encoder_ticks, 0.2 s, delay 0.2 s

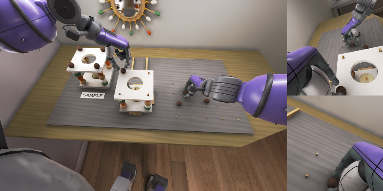R joints 106 41 -113 112 -149 48 -88, 495 -67 28, -3 18 -98, 98 18 0, 12, tips 15 28 125, 15 66 125, 6 43 74, -10 40 66. L joints 75 74 -50 118 98 -61 -10, 424 212 172, -13 -11 -98, -64 77 0, 9, tips 15 -28 124, 16 -60 125, 6 -44 74, -10 -40 66. Torso joints 445. Base. Head 20 59. Camera 144 23 493, 48 18 -86, 34 -94 0
3251,2519,764,3318,358,2598,1042,12,15,28,125,15,66,125,6,43,74,-10,40,66,2902,2889,1476,3392,3160,1354,1935,9,15,-28,124,16,-60,125,6,-44,74,-10,-40,66,445,0,0,2048,2276,2719

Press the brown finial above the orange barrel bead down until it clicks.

3252,2519,765,3319,358,2598,1042,0,15,35,123,16,60,124,6,43,73,-10,40,65,2903,2889,1477,3392,3161,1352,1936,5,15,-28,124,17,-52,126,6,-44,75,-10,-40,66,445,0,0,2048,2276,2718
